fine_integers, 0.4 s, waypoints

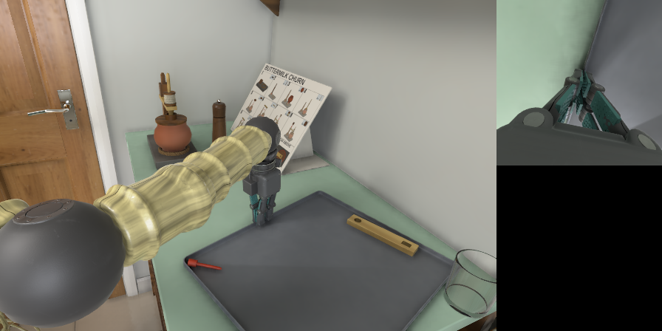R 748 -537 26, 10 0 -99, -8 -100 -1, 2. Base. Camera 235 -982 521, 63 62 -46, 71 -70 3
74836,-53680,2594,-31336,1290,-1577,250,0,0,0

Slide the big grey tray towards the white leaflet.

77666,-43996,2631,-31191,4114,-1570,0,3,0,5
